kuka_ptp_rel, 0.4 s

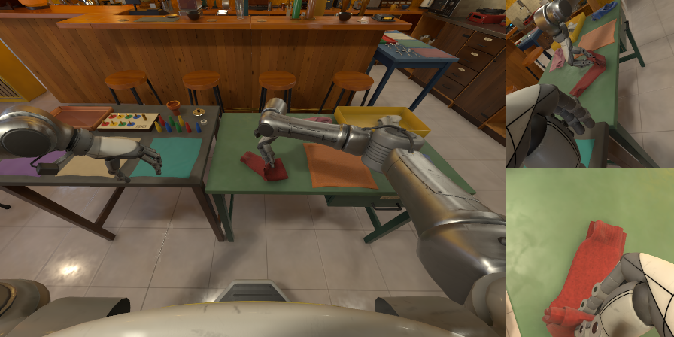R joints 67 34 -68 93 73 -88 37, 612 -78 866, -49 -32 -81, 68 44 -59, 3, tips 16 37 136, 25 54 136, 6 57 136, -11 51 131. L joints 47 106 -55 138 107 -37 -20, 451 342 1002, 0 1 -100, -50 87 0, 71, tips 12 -8 134, 25 -94 136, 6 -95 135, -12 -95 131. Torso joints 719. Base. Head 0 50. Camera 132 2 1414, 64 0 -77, 0 -100 0

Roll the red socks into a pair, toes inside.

R: PTP_REL {A1 4.59, A2 -11.15, A3 -3.54, A4 -22.22, A5 6.52, A6 -6.40, A7 -13.60}
R: GRIP(0.0)
L: PTP_REL {A1 0.02, A2 0.03, A3 0.01, A4 0.09, A5 -0.10, A6 0.01, A7 0.13}
L: GRIP(70.8)
